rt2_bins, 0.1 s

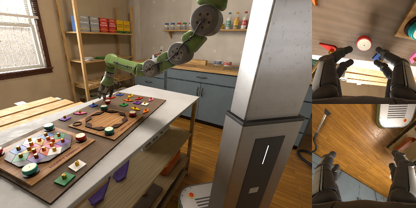R 315 -424 148, 0 0 -100, 0 100 0, 126, tips 18 -74 147, 18 74 147, -18 74 147, -18 -74 147. L 498 680 64, 14 27 -95, -89 45 0, 53, tips 18 34 147, 18 -35 147, -18 -35 146, -18 34 147. Base. Camera -613 558 442, 91 -19 -37, -20 -98 2

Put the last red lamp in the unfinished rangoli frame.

0 128 128 128 128 128 128 0 128 128 128 128 128 128 128 128 128 128 128 128 128 128 125 128 128 128 147 128 128 128 128 128 128 128 128 128 128 128 128 128 128 128
